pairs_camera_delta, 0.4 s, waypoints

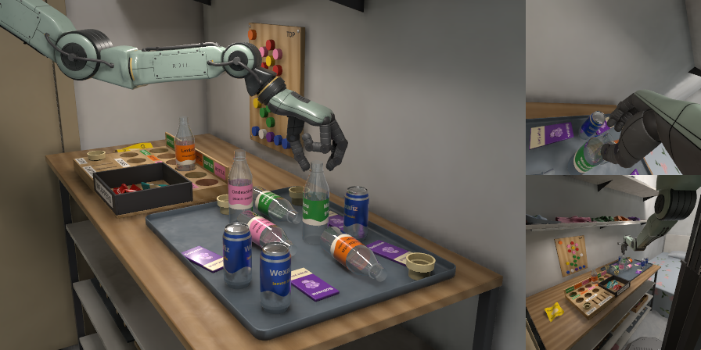R 114 -28 1192, 15 95 26, 95 -6 -30, 35, tips 20 30 149, 31 83 150, 9 85 149, -13 49 80. Base. Camera 523, 0 -95 -31

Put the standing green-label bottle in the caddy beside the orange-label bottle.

position x=-1 y=+4 z=+1 rotation rx=+0.0 ry=+0.0 rz=-0.1 grip=-13 thumb thumb_x=+0 thumb_y=+6 thumb_z=+0 index index_x=+0 index_y=-8 index_z=+0 middle middle_x=+0 middle_y=-7 middle_z=+0 ring ring_x=+0 ring_y=+0 ring_z=+0
